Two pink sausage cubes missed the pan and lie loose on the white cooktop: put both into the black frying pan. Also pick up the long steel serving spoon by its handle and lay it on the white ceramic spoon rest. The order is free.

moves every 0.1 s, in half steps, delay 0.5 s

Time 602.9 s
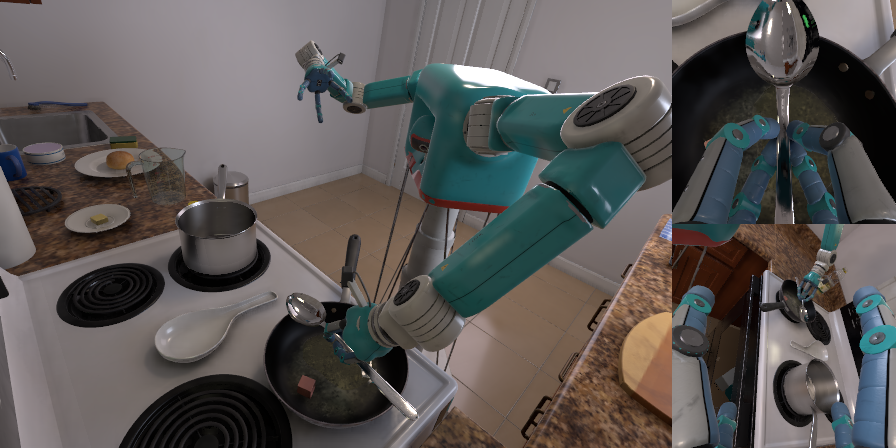C531 R499552505529539412405498468126t500427623i572500623m500572623r428500623e527569597 L514619352459579545514457589003t500511624i510500623m500494623r493500623e582522343

L501444522511478512500e553486512
R500498500 L496458513504488506500
L496480505
Lt500499499
Lt500498499
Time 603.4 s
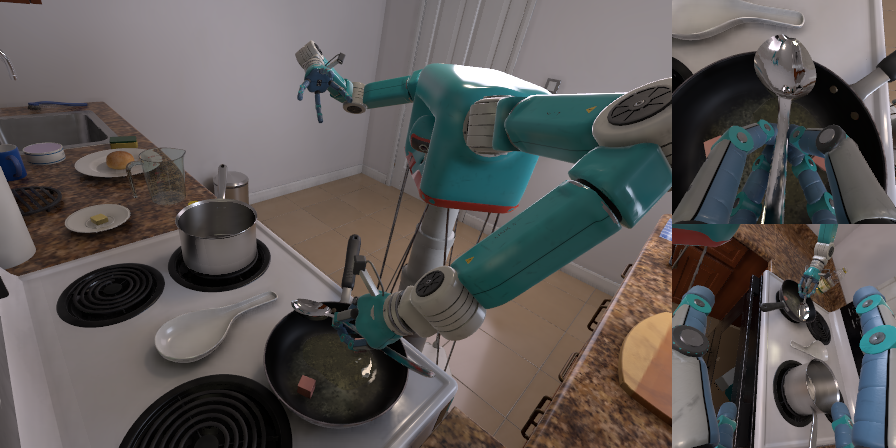C531 R499552505529539412405497468126t500427623i572500623m500572623r428500623e527569597 L516611356444570544505450586004t500510623i507500622m500493623r493500623e595521344

L503498499502500501500t500497498
L502498501t500497498
Lt500496498
Lt500500499i501500500
Lt500511498i508500500
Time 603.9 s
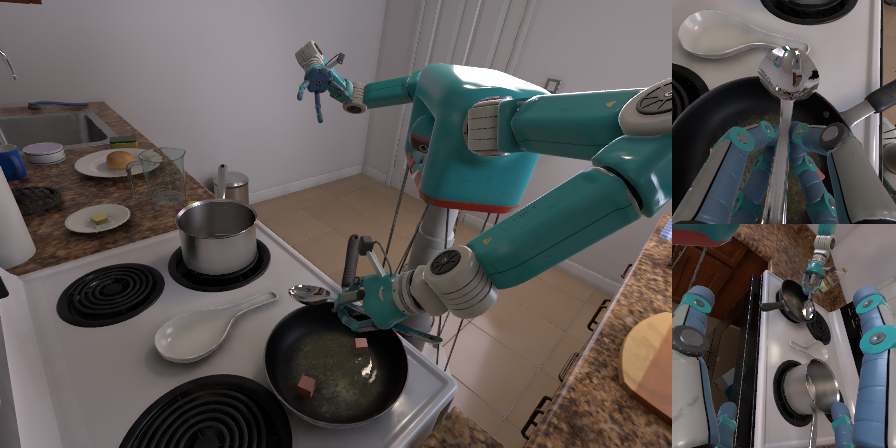C531 R499552505529539412405498468126t500427623i572500623m500572623r428500623e527569597 L515606357440568542502448586005t500511623i507500622m500493623r493500623e599519346

hold
Lt500511498i508500500
Lt500513497i508500499
Lt500504501i509500501
Lt500499503i505500501
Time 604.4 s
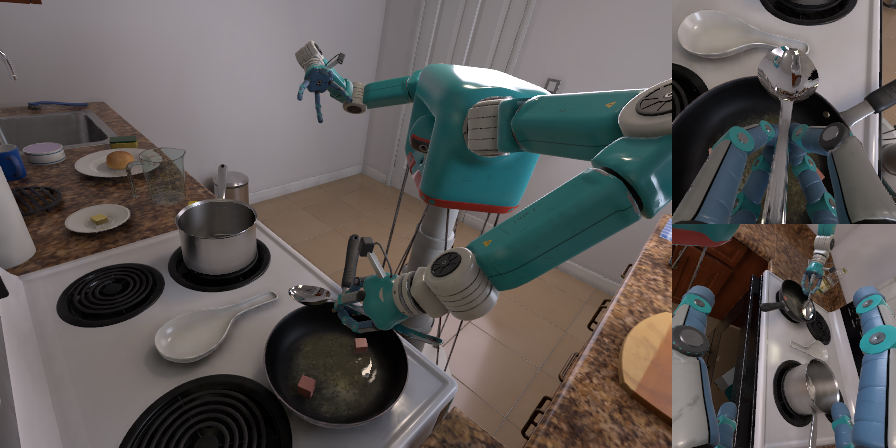C531 R499552505529539412405498468126t500427623i572500623m500572623r428500623e527569597 L515606357440568543502448585006t500512622i509500622m500493623r493500623e599520345

Lt500494503
Li500500501
Li499500500
hold
hold
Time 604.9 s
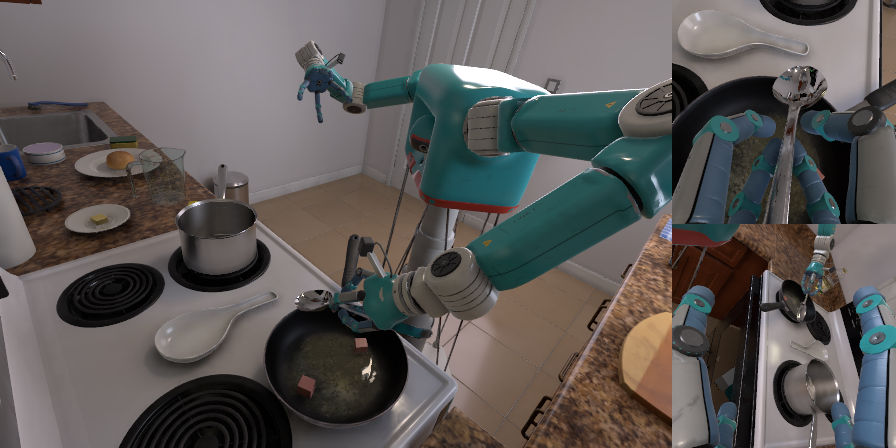C531 R499552505529539412405498468126t500427623i572500623m500572623r428500623e527569597 L515606357440568543502448585019t500525621i520500623m500493623r492500623e599520345

Lt500490501i492500501
hold
Li492500500
Lt500496500i494500499
Lt500494498i496500499
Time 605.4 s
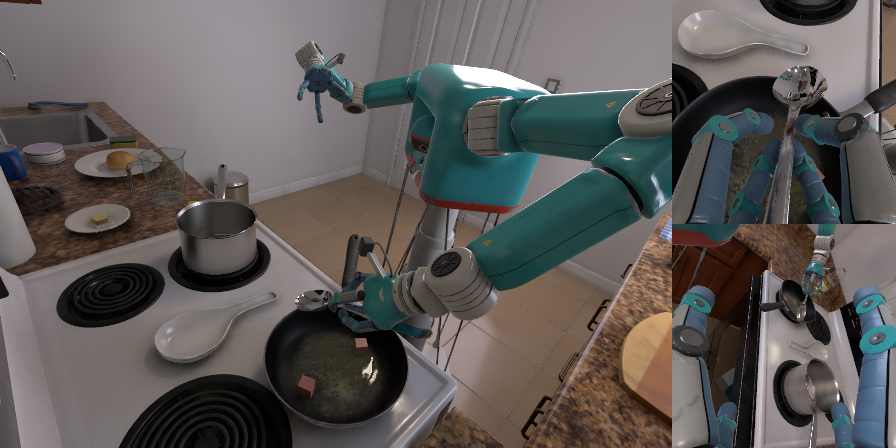C531 R499552505529539412405498468126t500427623i572500623m500572623r428500623e527569597 L515606357440568543502448585014t500520622i520500623m500493623r492500623e599520345

Lt500492497
Lt500490496r507500496
Lt500490495m500505498r510500494
Lt500490495m500509496r513500492
Lt500490494m500512493r516500490
